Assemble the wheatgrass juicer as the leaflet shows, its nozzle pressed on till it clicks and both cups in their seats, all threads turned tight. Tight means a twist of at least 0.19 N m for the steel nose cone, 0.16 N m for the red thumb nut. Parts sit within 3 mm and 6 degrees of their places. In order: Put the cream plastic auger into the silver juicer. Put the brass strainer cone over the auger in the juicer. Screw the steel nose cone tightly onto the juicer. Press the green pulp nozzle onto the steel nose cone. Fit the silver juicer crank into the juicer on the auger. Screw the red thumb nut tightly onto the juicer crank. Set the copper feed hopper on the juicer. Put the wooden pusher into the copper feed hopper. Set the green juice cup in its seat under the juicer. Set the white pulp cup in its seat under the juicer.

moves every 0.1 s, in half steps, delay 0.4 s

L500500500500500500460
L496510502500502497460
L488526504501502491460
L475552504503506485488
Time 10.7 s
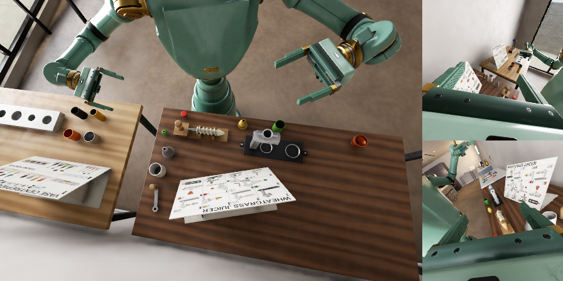C573 R409650342594517472469521407110e372659427 L543605318408517466467510594110e620637391

L463582508504508476500
L454602510506510470500
L452610510506512467500
L452612510507512466500
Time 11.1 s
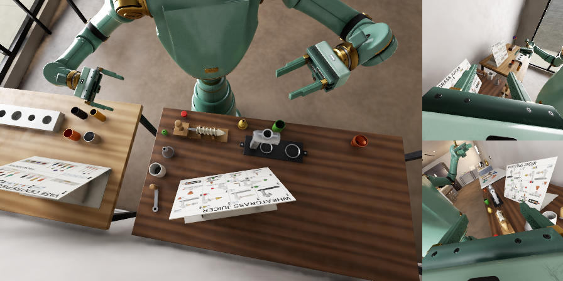C573 R409650342594517472469521407110e372659427 L540611319408523468470511595062e619637391

L452614510507512466500
L453614511507512466500
L453612511507512466500
L453612511507512466500
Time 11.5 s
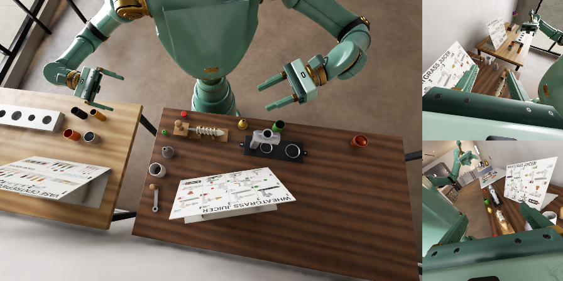C573 R409650342594517472469521407110e372659427 L532631320412541475479513597062e618638389

L454610510506512467500
L453610511506512467500
L453610511507512466500
L454610510507512466500
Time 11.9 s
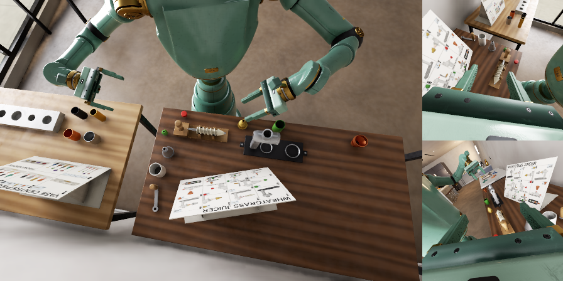C573 R409650342594517472469521407110e372659427 L521655323423562486491512599062e613641382

L456608511505512465500
L456604511506510467500
L459600510505510469500
L467584509504510473500e434520469
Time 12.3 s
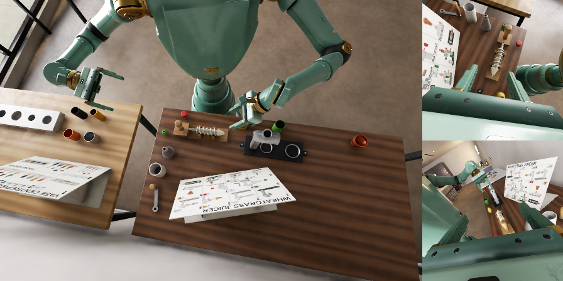C573 R409650342594517472469521407110e372659427 L510682325442581497504507600062e601645369

L475558507504506481500
L487532505502502490500
hold
L500500500498500499500
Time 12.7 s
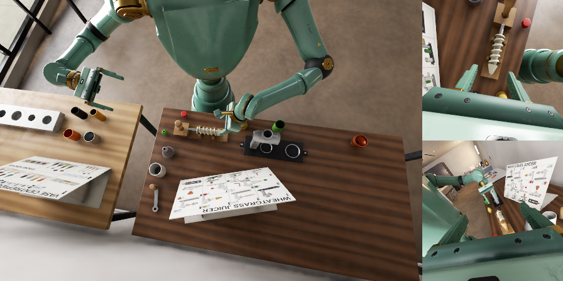C573 R409650342594517472469521407110e372659427 L502701327460591503513502599062e590648362

hold
hold
L499510502
L499526502
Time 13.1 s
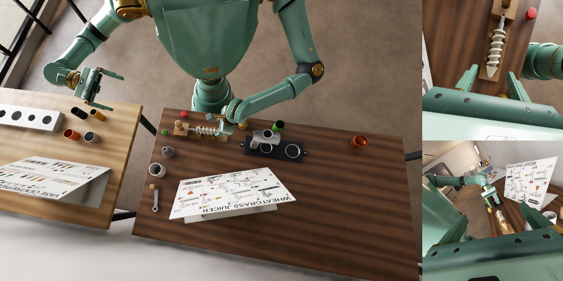C573 R409650342594517472469521407110e372659427 L500707328466594505515500599062e583650359

L498546503
L494564505
L494566505
L495554504
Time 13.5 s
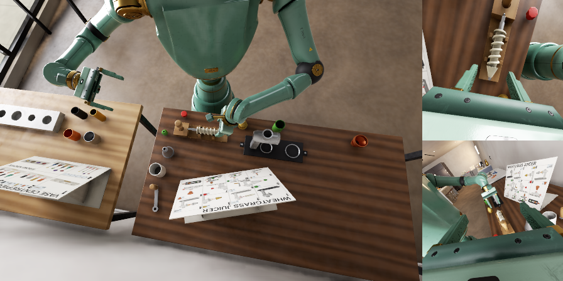C573 R409650342594517472469521407110e372659427 L499708328466594504515501599062e582651359

L496538502
L497526500
L499514502
L500506500
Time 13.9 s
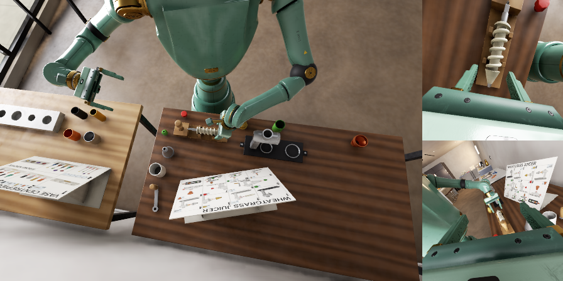C573 R409650342594517472469521407110e372659427 L498721329466594505515500599062e580656362

L500500500
L500498500500502500460
L500498500500502500460
L500500500500500500460
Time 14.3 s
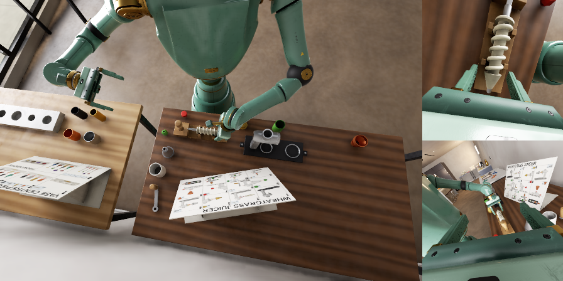C573 R409650342594517472469521407110e372659427 L498726329466594505515501599062e578659363

L500500500500500500465
hold
hold
hold
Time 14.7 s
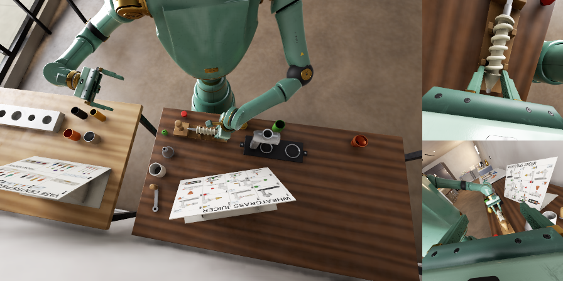C573 R409650342594517472469521407110e372659427 L498726329466594505515501599035e577659363

hold
L500484500
L502466501
L507440500
L518422505502498501500
L540408509502496501500
L561408513500494500500e569460514
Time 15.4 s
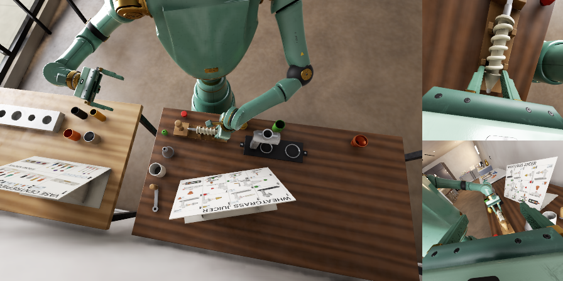C573 R409650342594517472469521407110e372659427 L498724329467594505516501599035e578657362

L576408516500492500500
L584410519502492501500
L585408518502492501500
L585408518500492500500
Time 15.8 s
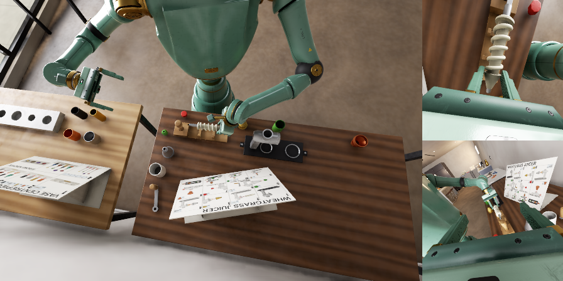C573 R409650342594517472469521407110e372659427 L502710329466594504514500599035e585651361

L585408518501492498500
L587408519503492500500
L587408519502492501500
L587410519502492501500
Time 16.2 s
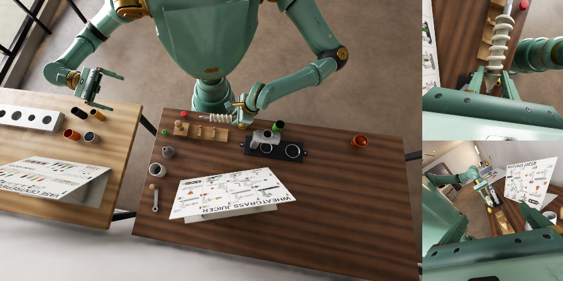C573 R409650342594517472469521407110e372659427 L519691333466594502508501600035e601641367

L585410518500492500500
L584408519500492500500
L584408519501492498500
L585408518503492500500
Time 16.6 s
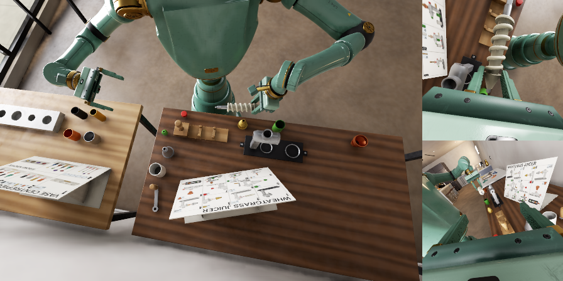C573 R409650342594517472469521407110e372659427 L537672336466594500502501600035e615629378

L583410517502492501500
L578416518502492501500
L559434514500494500500
L539456507500496500500
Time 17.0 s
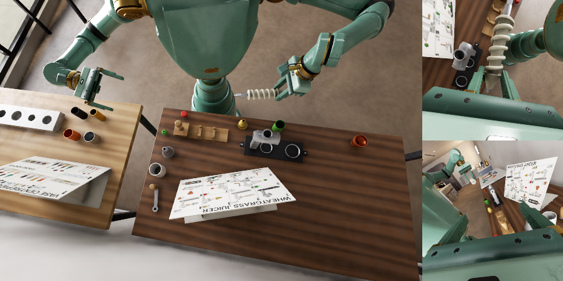C573 R409650342594517472469521407110e372659427 L555653340466594498496501600035e624618391

L520478502
L507492500
hold
hold
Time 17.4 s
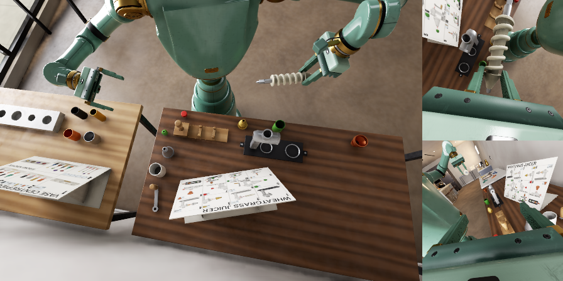C573 R409650342594517472469521407110e372659427 L570637343466594496491500600035e627611401

B499500497
B497501487
B495502472
B492503458
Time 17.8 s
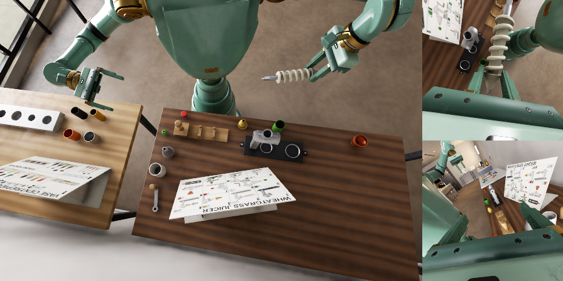C573 R409650342594517472469521407110e372659427 L573634343466594496490500599035e627610402

B490504446
B488504436
B486505429
B485506425
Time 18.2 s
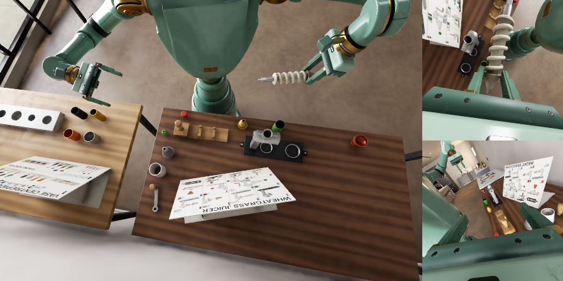C573 R404650350592517465462521410110e373659437 L568634339466594499497500600035e626610394

B485506424
B486505427
B487505433
B489504442
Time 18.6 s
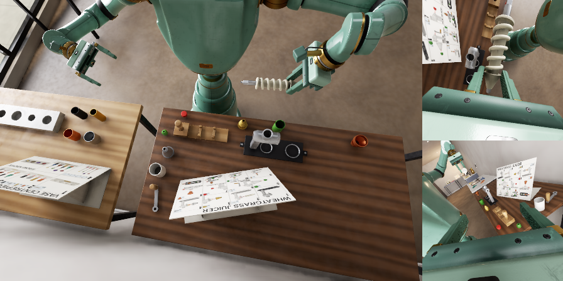C573 R393650375583517447445521419110e380659466 L551634332467594506517500599035e620610373

B491503453
B493502466
B496501481
hold
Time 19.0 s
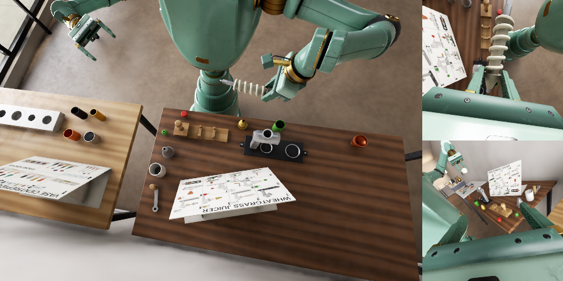C573 R387650400571517432430521432110e392659492 L534634327468594512536500593035e609610355

hold
hold
hold
hold
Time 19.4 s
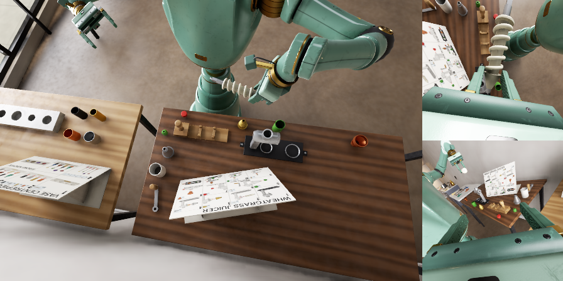C573 R386650409567517428426521436110e397659501 L528634326469594514542500591035e605610349

R500502500 L500502500
R500512500e499508502 L500512500e500516497
R500526500e499520502 L500524500e498532496
R500538500e499532502 L500536500e499542494
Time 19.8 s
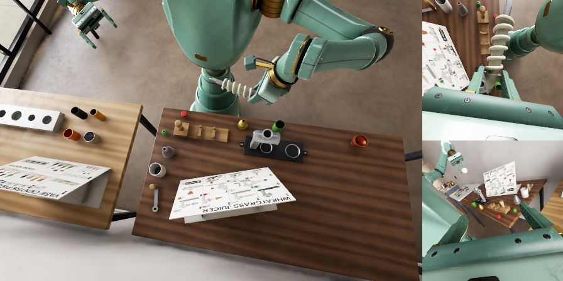C573 R386650409567517428426521436110e397659501 L528634326469594514542500591035e605610349

R500546500e502538501 L500546500e501548496
R500554500e502540501 L500554500e501550498
R500548500e502540501 L500548500e501548496
R500546500e501542498 L500546500e499548494
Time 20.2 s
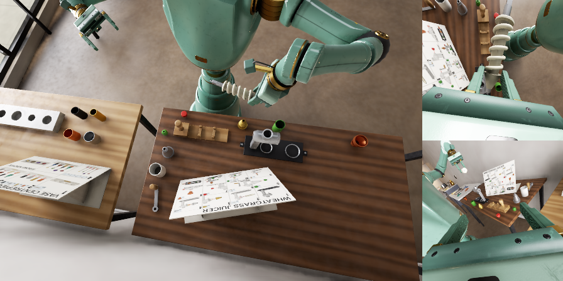C573 R386655409567518428426520436110e397663501 L528639326469594514542500591035e605616349

R500542500e501542498 L500542500e499546494
R500546500e503542500 L500546500e501546496
R500544500e503542500 L500544500e499546494
R499542502e502542497 L502542501e499546494
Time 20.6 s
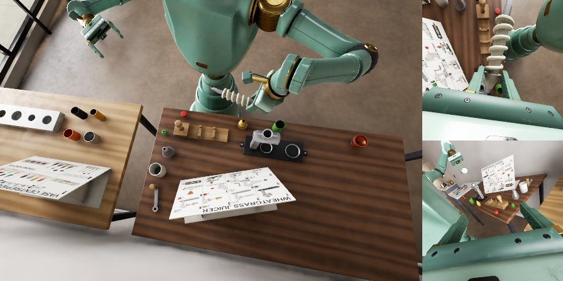C573 R386666408567517428426521436110e398671501 L528650326469594514542500591035e605626348

R500540503e502540497 L502538501e499544494
R502542501e504540498 L500540503e499542494
R500544500e504540498 L499542502e499542494
R500540500e502540497 L500540500e499542494
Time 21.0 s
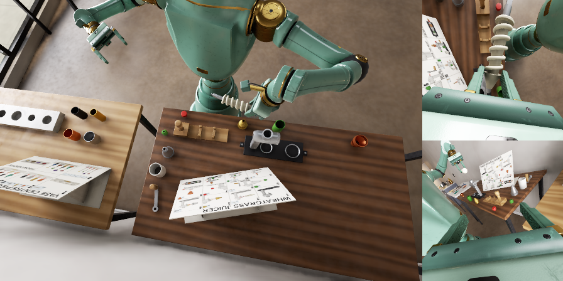C573 R386675408567517428426521436110e398680501 L528659326469594514542500591035e605636347

R502538501e504540498 L502538501e499544494
R502532501e502538497 L502530501e499542492
R500520503e501530498 L500518503e496532492
hold
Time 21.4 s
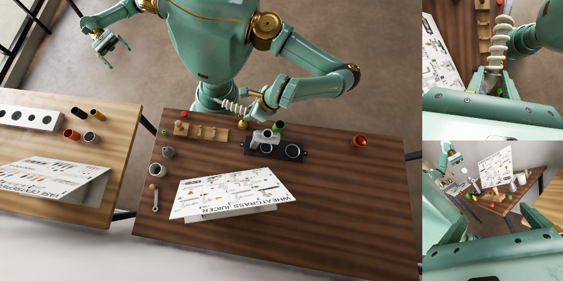C573 R386684409567517428426520436110e399689500 L528668326469594514542500591035e605645346

L500500503500500500500
hold
hold
hold
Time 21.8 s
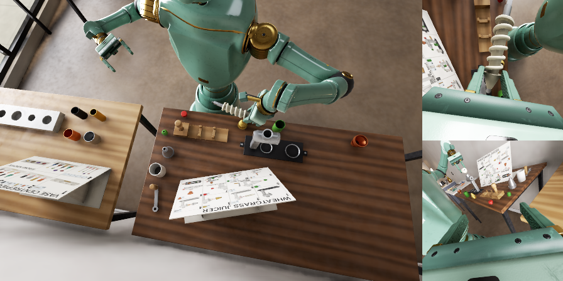C573 R386689409567517428426521436110e399695500 L528673326469594514542500591035e605652345

R500500500 L518500505500498500500
L541500514
L573502524500494500500
L598504531502492501500
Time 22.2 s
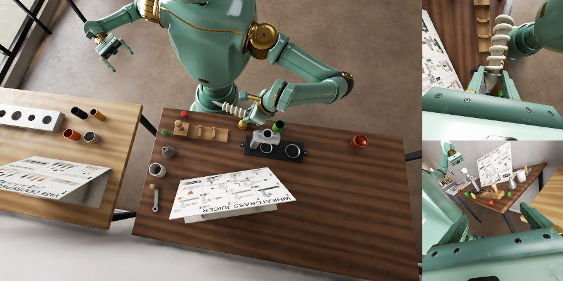C573 R386689409567517428426521436110e399695500 L528673326469594514542500591035e605652345

L611506533502490501500
L616508529500490500500
L615514510500490500500
L616522488500490500500
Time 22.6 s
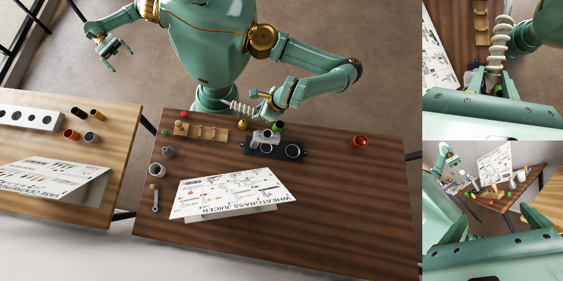C573 R386689409567517428426521436110e399695500 L539673329469594513539500592035e612648355

L615530471500490500500e500484549
L616532463500492497500e499490526
L615532461500492497500e499492509
L615534461501490498500e499494494
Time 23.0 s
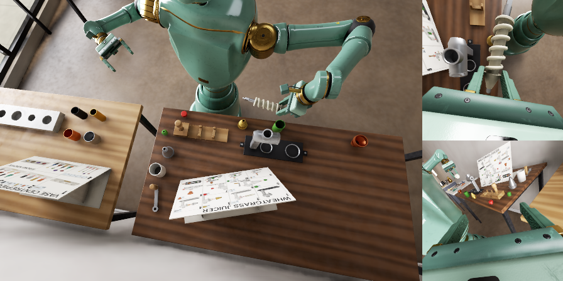C573 R386689409567517428426521436110e399695500 L566677333467594511532501595035e620634390

L612534458500490500500e500498483
L602534454498492499500e499502470
L571536440498492499500e499516448
L530534426501492498500e498528430
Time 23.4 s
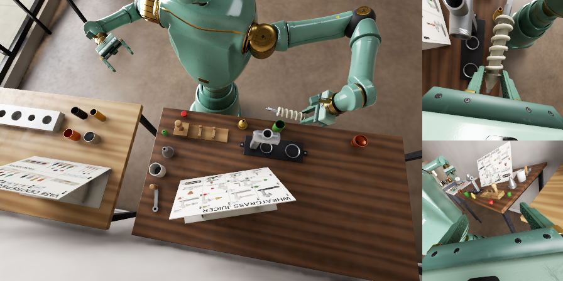C573 R386689409567517428426521436110e399695500 L588683326467594509527500596035e620633393

L486532422501492498500e495534426
L454526429501494498500
L435514457498496499500
L430506485
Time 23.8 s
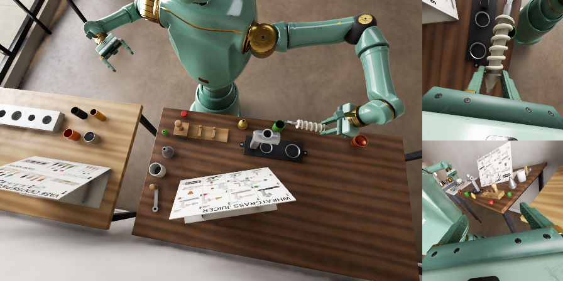C573 R387689409567517428426520436110e399695500 L606690316466594507520500598035e620634387

L443500502
L461500504
L479500502
L492500501
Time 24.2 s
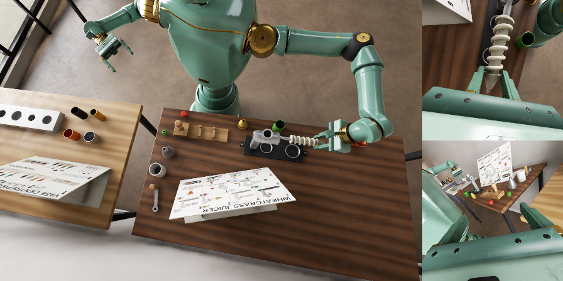C573 R386689409567517428426521436110e399694500 L597695304467594505516500599035e619639374

hold
hold
L489500502500498500500
L478500504
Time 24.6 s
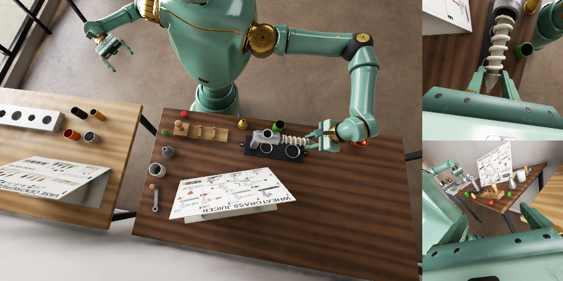C573 R386689409567517428426521436110e399694500 L590695305467594505516500599035e619640374

L458500507500498497500
L444500510
L434500510
L434498510
L444498507e498514486
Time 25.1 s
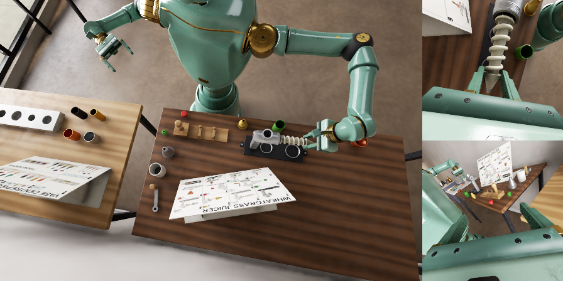C573 R387689409567517428426521436110e399694500 L587695305467594505515500599035e619640374

L457498506
L468498504
L475498504
L483498503
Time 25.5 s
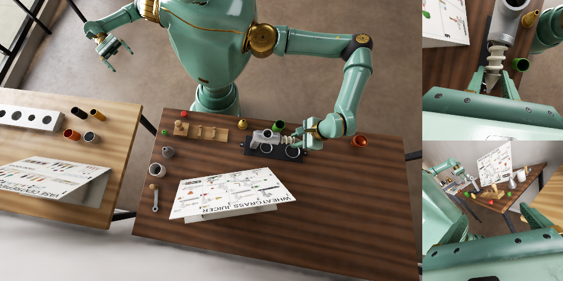C573 R386689409567517428426521436110e399694500 L575695307468595504515501599035e619640373

L489498502
hold
hold
hold
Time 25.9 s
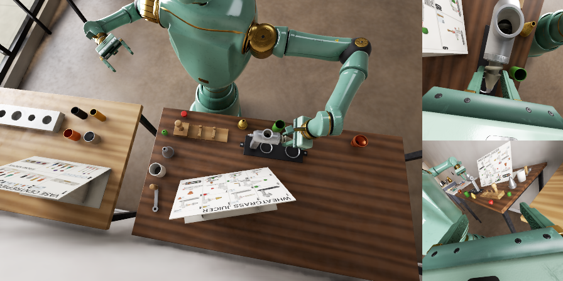C573 R386689409567517428426521436110e399695500 L567695309468595504515501599035e618642371

L497498500500500500521
L498498499
L500498500
hold
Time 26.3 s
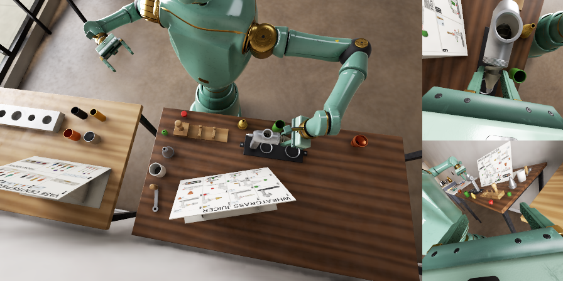C573 R387689409567517428426521436110e399695500 L567695309468595504515501599035e618642371

hold
hold
L514486498
L528472498
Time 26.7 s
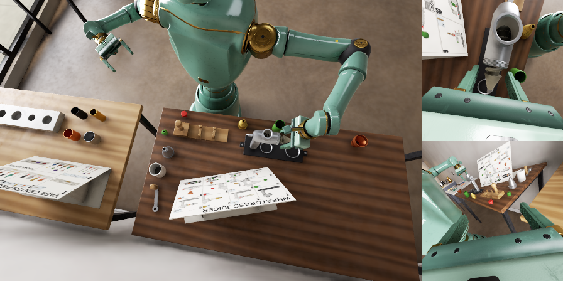C573 R386689409567517428426521436110e399695500 L566695309468595504515501599056e618642370

L541460511500500503500
L544458531501500508500
L530472565502500514500e512478574
L509496596503502517500e512484598
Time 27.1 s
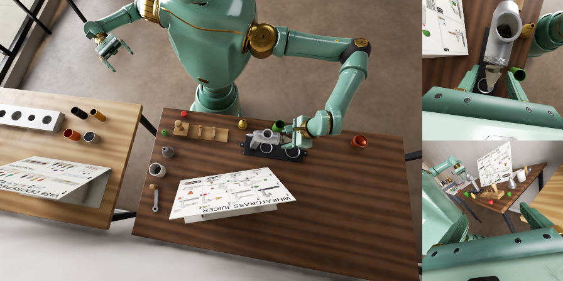C573 R386689409567517428426521436110e399695500 L568693308468595504515501599056e618642371

L485520609503502519500e508496603
L466536605504500522510e503506594
L447554590506500523500e500516573
L435566576506500523500e498522548
